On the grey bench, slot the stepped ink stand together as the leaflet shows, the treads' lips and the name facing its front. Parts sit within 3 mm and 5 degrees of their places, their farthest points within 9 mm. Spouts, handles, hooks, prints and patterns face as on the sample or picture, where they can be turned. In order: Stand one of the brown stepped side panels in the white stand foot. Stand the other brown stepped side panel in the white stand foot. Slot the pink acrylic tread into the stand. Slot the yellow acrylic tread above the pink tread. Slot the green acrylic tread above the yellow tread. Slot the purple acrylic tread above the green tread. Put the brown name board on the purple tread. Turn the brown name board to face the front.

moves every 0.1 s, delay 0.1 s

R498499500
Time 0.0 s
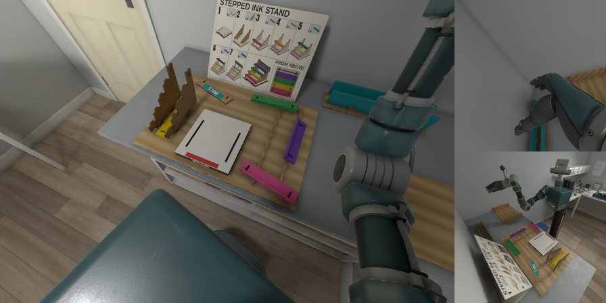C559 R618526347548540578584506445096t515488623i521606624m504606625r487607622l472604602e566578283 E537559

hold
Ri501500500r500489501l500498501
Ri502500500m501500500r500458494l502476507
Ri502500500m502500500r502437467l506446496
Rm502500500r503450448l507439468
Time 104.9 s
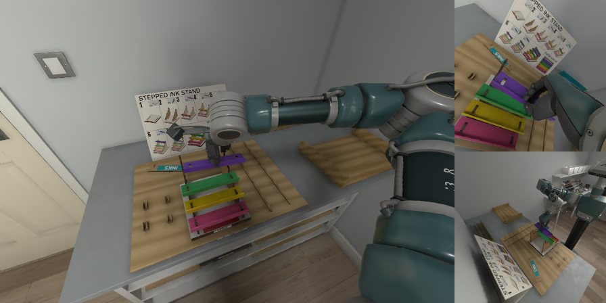C540 R487590345500600498470502595000t515538623i525551624m506551624r491541557l480538554e579531314 E479540

R491513503500495501500
hold
hold
hold
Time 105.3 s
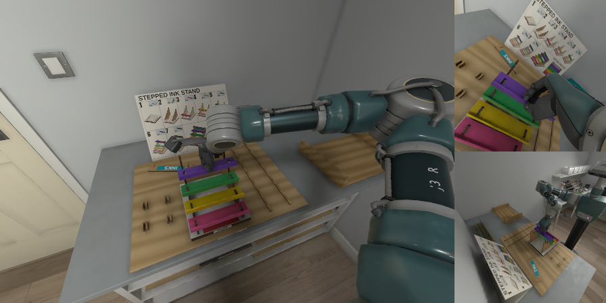C540 R484595345500600498464501593000t515538623i525551624m506551624r491541557l480538554e576534316 E479540

hold
R497501504502501502500
R495503509504502504500
R494505511504502505500
R495506509
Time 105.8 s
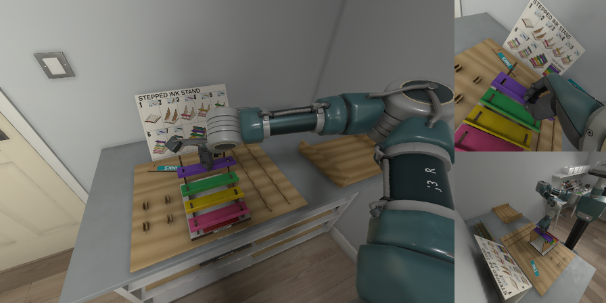C540 R482595348496600502465497594000t515538623i525551624m506551624r491541557l480538554e576535317 E479540

R497504505
hold
hold
hold
hold
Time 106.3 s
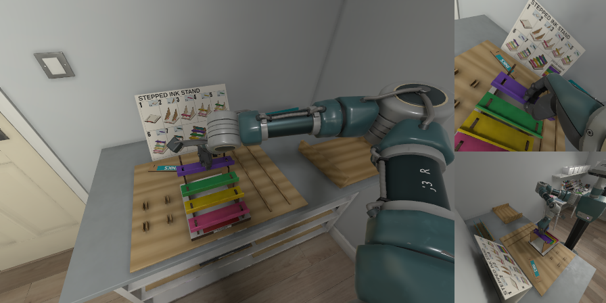C540 R481597350494600502466496594000t515538623i525551624m506551624r491541557l480538554e576536317 E479540

R499499499
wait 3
R500501499500500502500
R500503499500500503500
R501503499
R501501499
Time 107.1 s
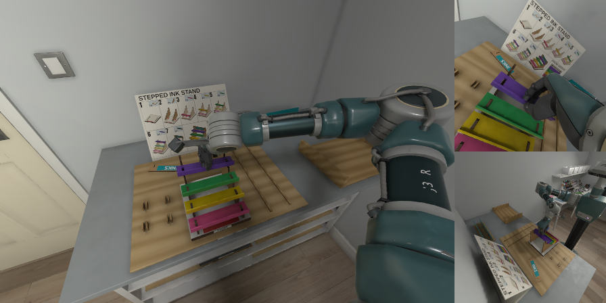C540 R481598350492600502466495594000t515538623i525551624m506551624r491541557l480538554e577537317 E479540

R501501499
hold
R499501499500500499500
R497500498
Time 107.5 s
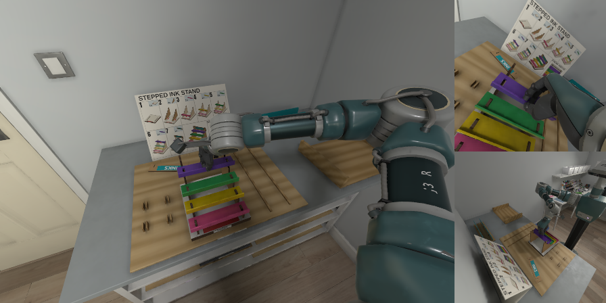C540 R482598351492600502466495594000t515538623i525551624m506551624r491541557l480538554e577538317 E479540

R496501498501500499500
R496501498501500498500
R497502498501500497500e494494502
R498501498502500496500e493494502
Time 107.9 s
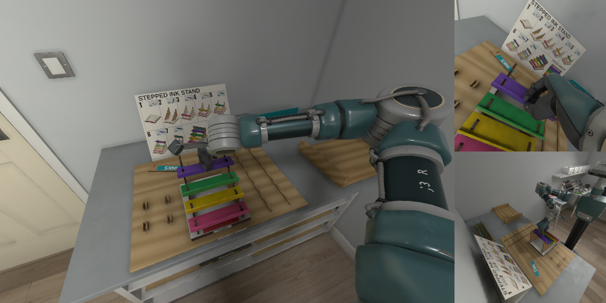C540 R481599350493600503466495594000t515538623i525551624m506551624r491541557l480538554e575538318 E479540

R499501498
R500500498
R501500499
hold
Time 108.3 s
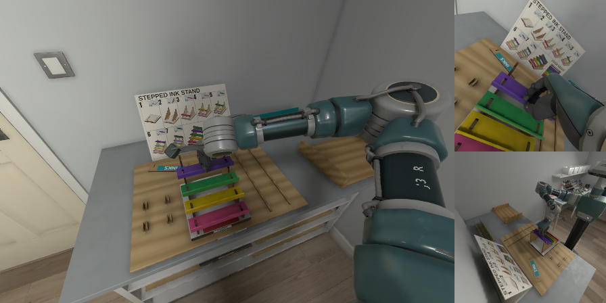C540 R481599350497600505466494594000t515538623i525551624m506551624r491541557l480538554e573536318 E479540

R501500499500500499500
hold
R500500499
R499501499
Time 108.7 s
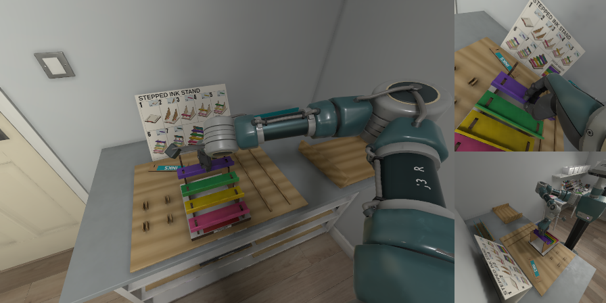C540 R481599350498600505465495594000t515538623i525551624m506551624r491541557l480538554e574536318 E479540

hold
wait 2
R500500499
R501501499499500500500
R501503499
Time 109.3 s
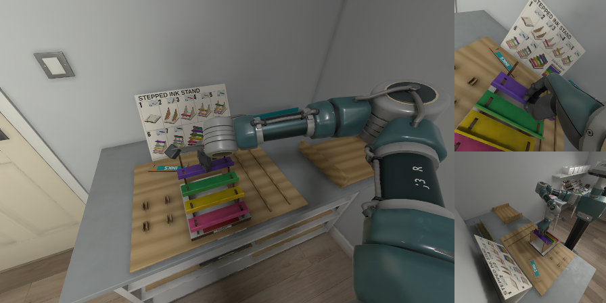C540 R481600351498600505465495594000t515538623i525551624m506551624r491541557l480538554e573536318 E479540

R502504499499501499500
R502506499
R502508499
R502509499
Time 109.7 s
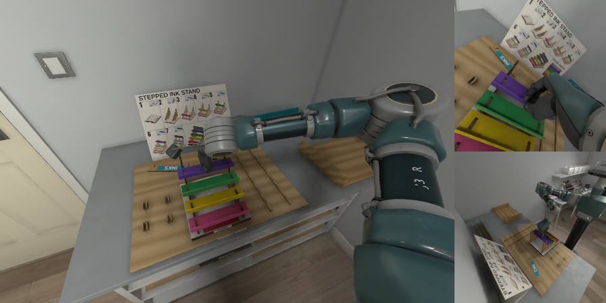C540 R482601351498600504466496594000t515538623i525551624m506551624r491541557l480538554e574537319 E479540

R502509499
R501510499
hold
Rl499499501
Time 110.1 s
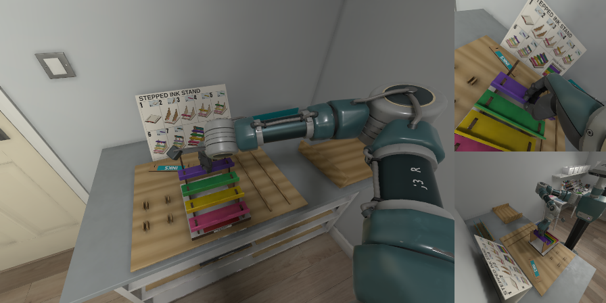C540 R481602351498600504466495594000t515538623i525550624m506551624r491541557l480538554e574537319 E479540

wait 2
R501507499t502516494i498494497m499493496l501500500
R501505499t500501500i500499500m500499500
R500503499499500499500t500499500i500501500m500501500
R499500498t500499500i500502500m500502500
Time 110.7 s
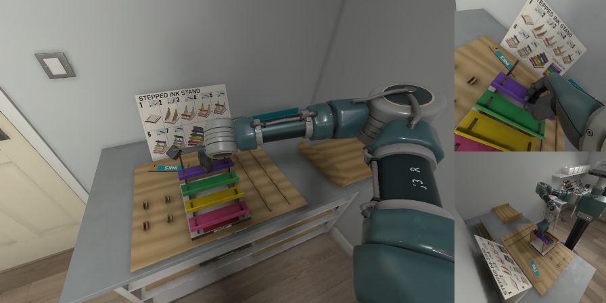C540 R481602352498600504466495594000t516537623i525550624m506551624r491541557l479538554e573537320 E479540

R499493497t500499499i500503500m500503500
R499485497t500498499i501504500m500503500
R499477498t500492500i500511501m500511501r500500503l500500501
R499477498t500487501i501517501m500516501r500499504l500501503e501489496
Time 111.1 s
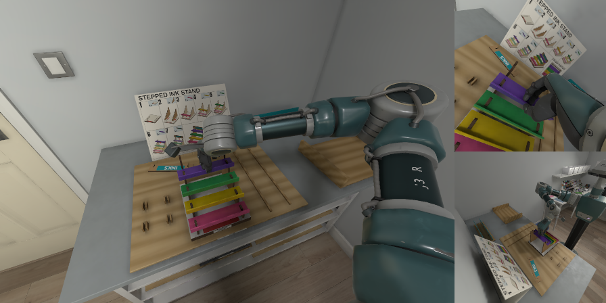C540 R481599351498600503466496594004t516534623i525553624m506554624r491541557l479538554e573536318 E479540

R499485498t500483501i500519501m500519501r500498504l500500503e501491497
R499494499t500482501i499519501m500519501r499500505
Rt500486500i498515500m500515500l500500501
Rt500493500i499509500r500501503l500501501
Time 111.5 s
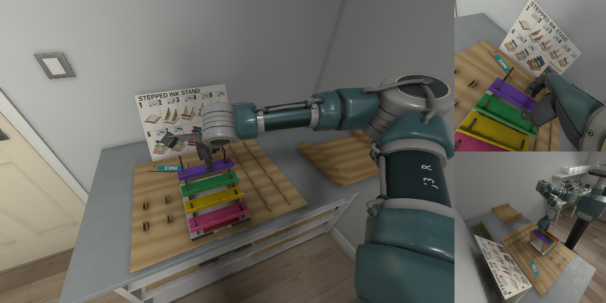C540 R481593351498600503466496594043t515516624i525575625m506575625r490539562l479538557e574533318 E479540

Ri499504500r500500502
Rt500499500i500503500
Rt500495501i498507501m499490497
Rt500487501i495514501m499471481
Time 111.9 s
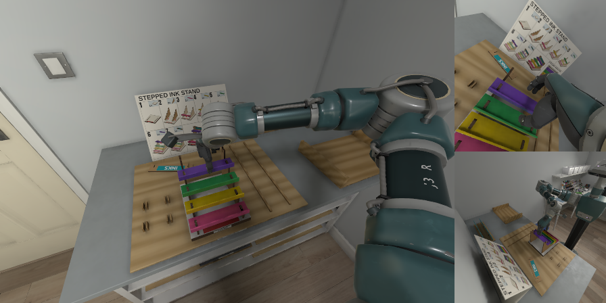C540 R481593351498600503466496594060t515509624i524585625m506584625r490540565l478539558e573533317 E479540

Rt500482500i494515500m500464463l501500501
Rt500485498i494513497m501474461
Rm501489473
hold
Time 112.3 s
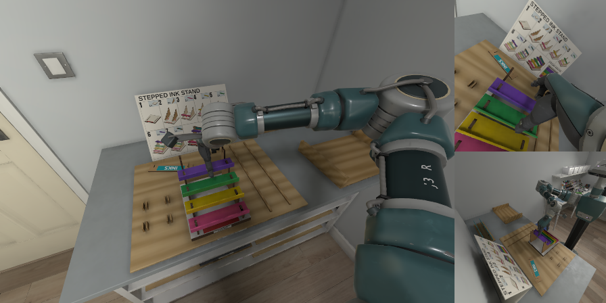C540 R481593351498600503466496594068t515490624i517602625m506545585r490540566l479538559e573533317 E479540

Ri499504499m500498493
Rt500499500m500500495
Rm500500497
hold
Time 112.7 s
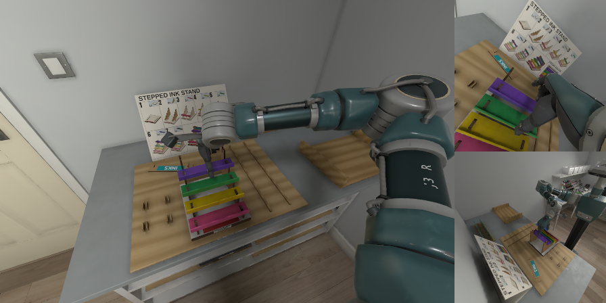C540 R481593351498600503466496594071t515488623i515605624m506544575r490540566l479539559e573533317 E479540

hold
R499494498500494500500t500505501i500490501
R499489499500487500500t500511501i500484500
R500485500500479500500t500514501i500485496
R500485500499473500500t500512497i500487488
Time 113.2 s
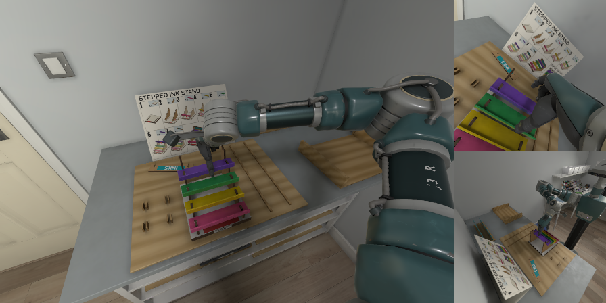C540 R481591351498600503458496591061t515493624i515595625m506544574r490540566l479539559e575533316 E479540

R500486500499468500500t500511491i500494492
R500488500500467500500t500510487i500496492e514507493
R500491500500469501500t500503495i500498495e510506495
R500494500500474501500t500503493
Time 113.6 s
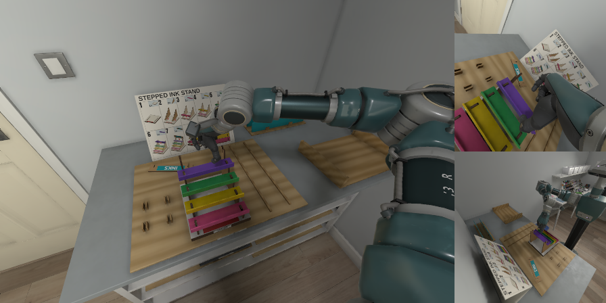C540 R481586351498600502426497567038t516510616i516582614m506544574r490540566l479539559e582536313 E479540

R500497499500481500500t500504498i500496499m500500499l500501500
R500499499500487500500t500502496i499500500m501500500
R500499499500493500500t499500498m501500500
Rm500500501
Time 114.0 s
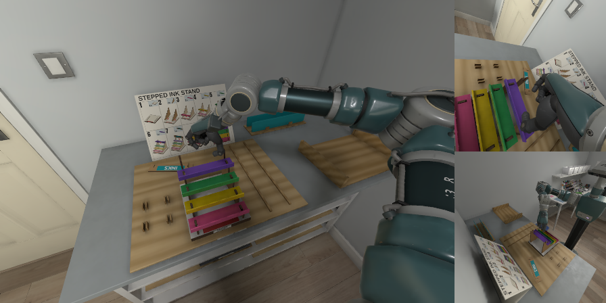C540 R481584352497600501410497543032t516514611i515579611m506544574r490540566l479539559e583538313 E479540

R500500498m499500500
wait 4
R500500498
hold
hold
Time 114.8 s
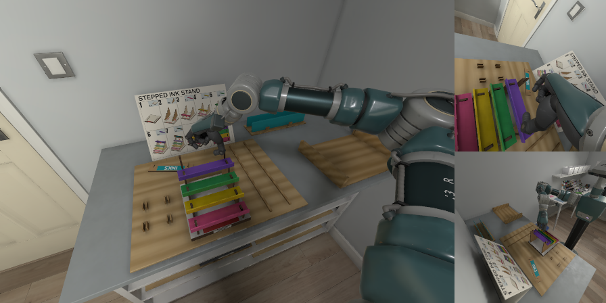C540 R482584352497600501409497541033t515513609i515580611m506544574r490540566l479539559e583538313 E479540

hold
B502502499
B508509499
B516519500
B526529501
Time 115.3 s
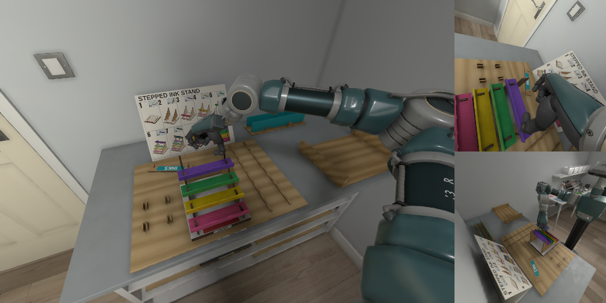C540 R482584352497600501409497541033t515513609i515580611m506544574r490540566l479539559e582538314 E479540

B534538501
B540545500
B543549500
B545551500
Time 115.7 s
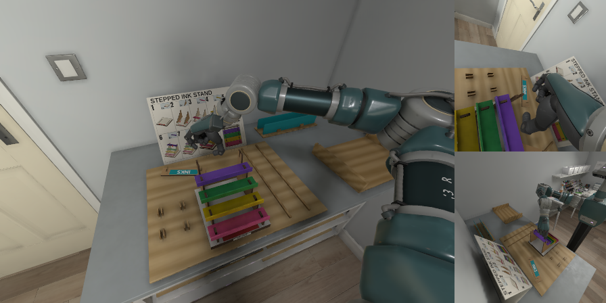C540 R481584352497600501409497541033t515513609i515580611m506544574r490540566l479539559e582538314 E479540

B545551500
B543548500
B539544500
B534537500
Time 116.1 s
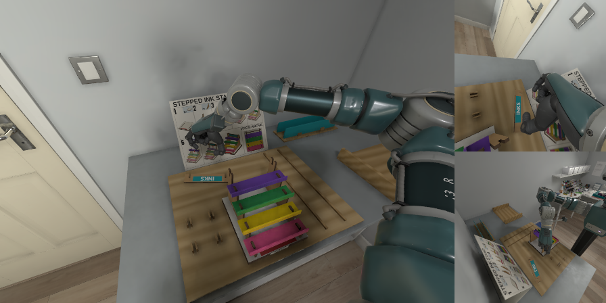C540 R482584352497600501409497541033t515513609i515580611m506544574r490540566l479539559e584538313 E479540

B527530500
B518520500
B509510500
hold
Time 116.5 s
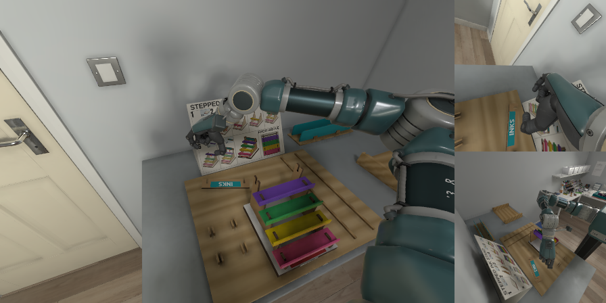C540 R483584351497600501409497541033t515513609i515580611m506544574r490540566l479539559e585538312 E479540

hold
hold
hold
hold
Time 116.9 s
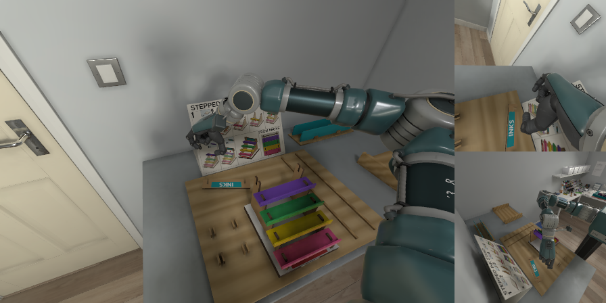C540 R482584352497600501409497541033t515513609i515580611m506544574r490540566l479539559e583538313 E479540

hold
hold
hold
R500500499500493500500
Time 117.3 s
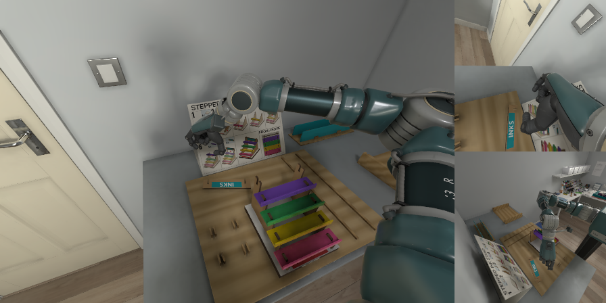C540 R482584352497600501409497541033t515513609i515580611m506544574r490540566l479539559e583538313 E479540

R501502499500486500500
R505510499500477500500
R510520499500471500500
R513533499500465500500
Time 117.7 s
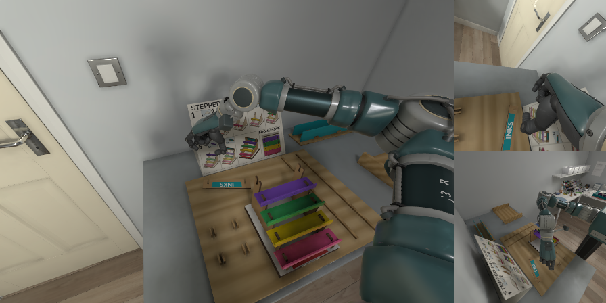C540 R483586352497600500403497525033t515513609i515580611m506544574r490540566l479539559e583541314 E479540

R514541499500462500500e492524509
R511539500501461500500
R507530502501461500500
R505522502501461500500
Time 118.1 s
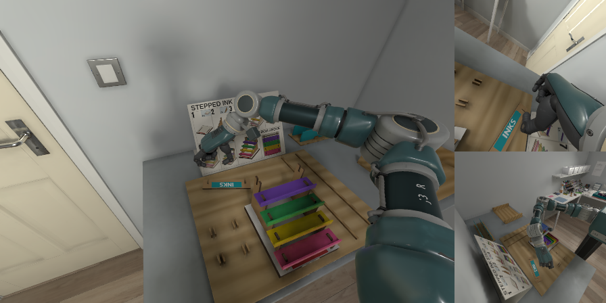C540 R488601352498600499403498475033t515513609i515580611m506544574r490540566l479539559e581550317 E479540

R504518503501461500500e469510516
R504516503501461500500e466508516
R503515504501461499500e463508515
R503516504501462499500e462508514
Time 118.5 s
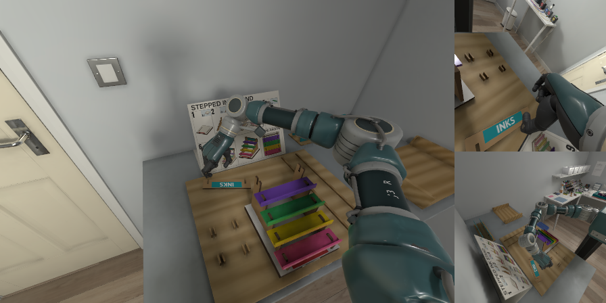C540 R490608353499600499425499434033t515513609i515580611m506544574r490540566l479539559e569555323 E479540

R503517504501462500500e462507512
R503517504501465500500e466506509
R503518503500469500500e472507505
R503516502500477500500
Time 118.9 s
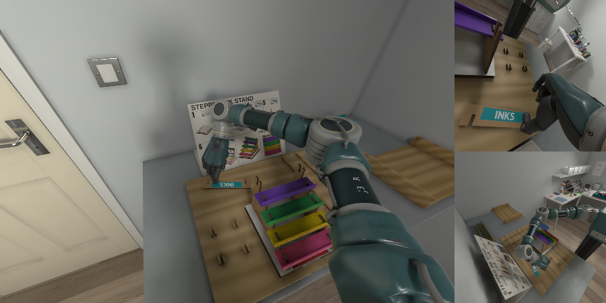C540 R492616355499600500475500403033t515513609i515580611m506544574r490540566l479539559e555558328 E479540

R503513502501484500500
R502508501501492499500
hold
hold
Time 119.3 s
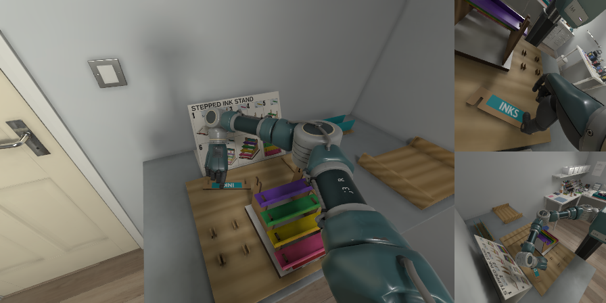C540 R493623357500600500500500400033t515513609i515580611m506544574r490540566l479539559e549561329 E479540

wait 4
R499499499
hold
hold
hold
R504509505
R509519511
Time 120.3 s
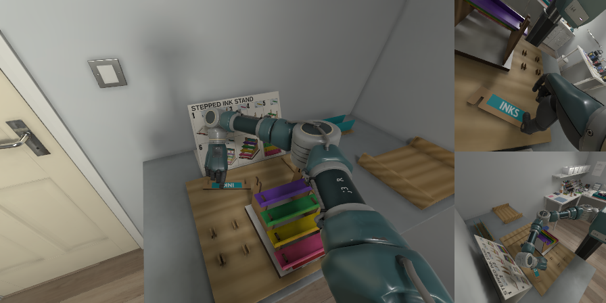C540 R493623357500600500499500400033t515513609i515580611m506544574r490540566l479539559e549561329 E479540

R511527515
R510528513
R506524508
R502518502
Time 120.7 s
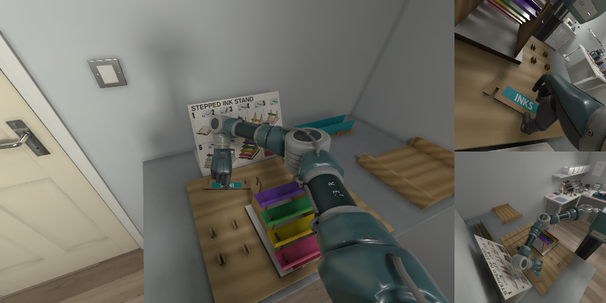C540 R498634363500600500499500400034t515513609i515580611m506544574r490540566l479539559e546566329 E479540

R500510499
hold
hold
hold
hold
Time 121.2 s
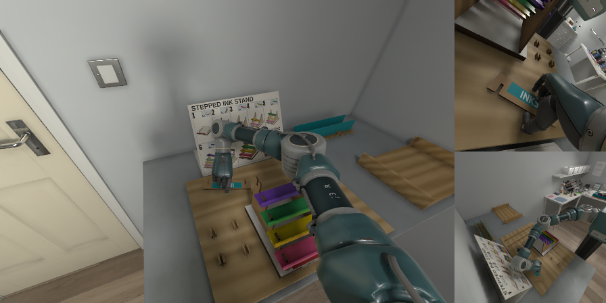C540 R498637363500600500500500400034t515513609i515580611m506544574r490540566l479539559e545569328 E479540

R500500499
R500502498
R500504498
R500505498e496500501
R500505499
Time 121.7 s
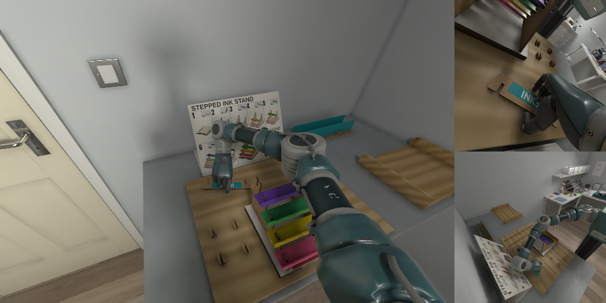C540 R498639363500600500500500400034t515513609i515580611m506544574r490540566l479539559e545569328 E479540

R500499499
hold
hold
hold
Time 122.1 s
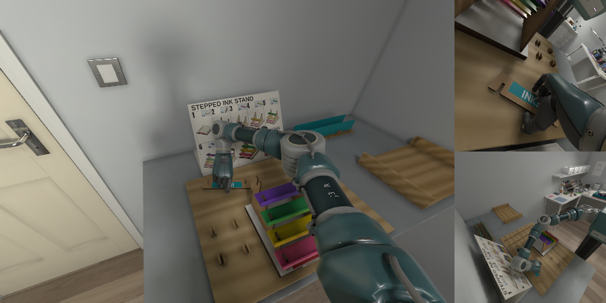C540 R498638363500600500500500400034t515513609i515581611m506544574r490540566l479539559e544568329 E479540

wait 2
Rt501501499i501499498
R499500498t501505497i501495497
Rt501506497
Rt501505498i501496499
Rt501505500i501495500
Rt501504500i501495500
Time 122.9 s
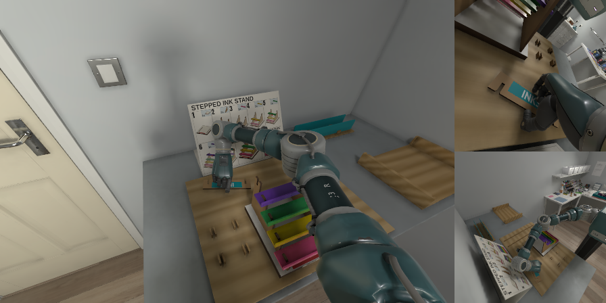C540 R498639363500600500500500400026t516519606i516576608m506544574r490540566l479539559e544568329 E479540

Rt500500501i500498500
R500500499t500501499i500497499
R500501499t500503498i500496498m500500497r500500498l500500498
Rr500500497
Rt500505499i501495499m501500497r500500497l500500497
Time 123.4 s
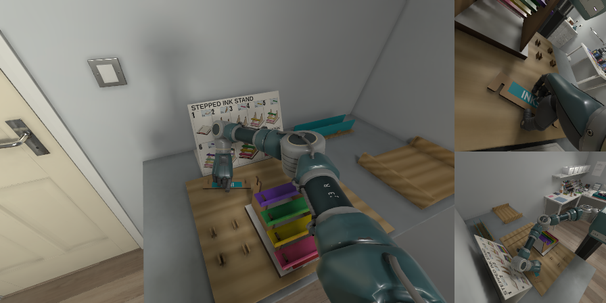C540 R498639363500600500500500400024t516519606i516574607m506544573r490540565l479539558e544568329 E479540

Rm501500497r500500497
R499501498t500506499i501494499m500500497r500500497l501501498
hold
R500501498t500507498i501493498m500500497r500501498l500501498
hold
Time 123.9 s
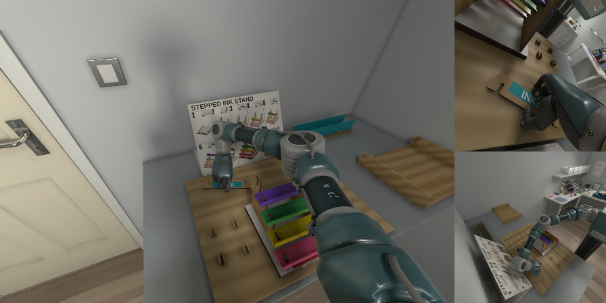C540 R498639363500600500500500400024t517519607i517573608m506544569r490540561l479540555e544568329 E479540

Rt500508498i501492498m500500497r500501497l500500498
hold
Rm500501497r500501498l500501498
hold
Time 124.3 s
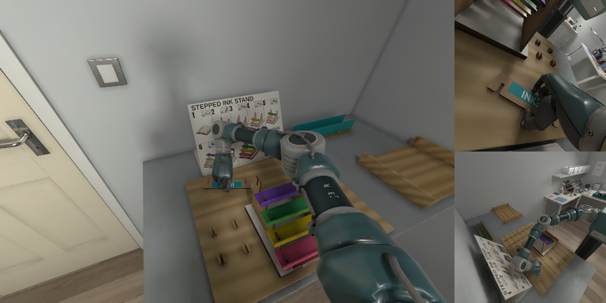C540 R498639363500600500500500400024t516519607i517573608m506544565r490541558l478541553e544568329 E479540

hold
R500495498r500501499l500500499
R500489498500501500500
R500479499500507501500
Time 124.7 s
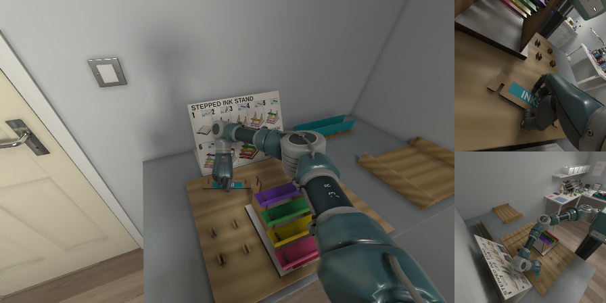C540 R498638363500600500500500400024t516520607i517573608m506545563r490542557l478542551e545568329 E479540

R501471500500515501500
R505463503500524500500
R508459506500531500500e529482496
R510458508500535500500
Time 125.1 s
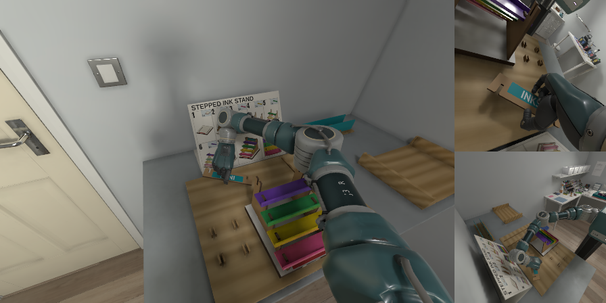C540 R500625364500600500475500403024t516520607i517573608m506545563r490542556l478541551e551564328 E479540

R512459508500537500500
R514460507500537500500
R516463506500538500500e540484484
R518464502500538500500
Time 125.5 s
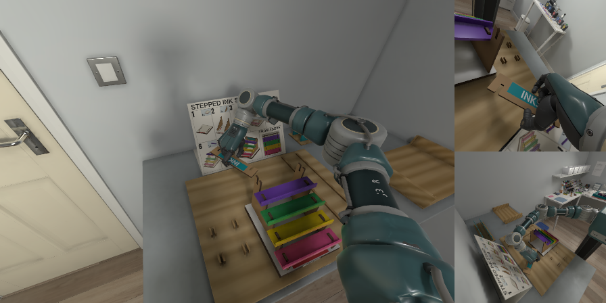C540 R505608368499600500431500428024t516520607i517573608m506545563r490542556l478541551e566556324 E479540

R521466497500538500500
R524469489500538500500
R526473481500538500500
R527478474500538499500
